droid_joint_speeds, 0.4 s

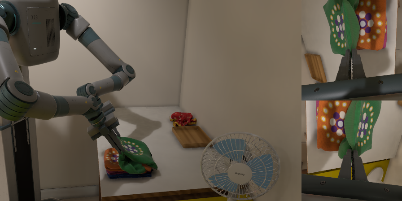R joints 58 34 -102 112 23 -55 -23, 545 -49 925, 43 34 -84, 71 44 54, 4. L joints 46 19 -96 116 16 -110 37, 465 74 925, 48 25 -84, -70 -47 -54, 5. Torso joints 938. Base. Camera 1033 -1086 1539, -31 90 -32, 94 35 5

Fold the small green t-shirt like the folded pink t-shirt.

[0.21, -0.07, 0.05, 0.01, 0.32, -0.10, -0.08, 1.00, 0.12, 0.09, 0.16, 0.14, 0.19, -0.05, -0.10, 0.99, 0.000, 0.000, 0.000, 0.000]
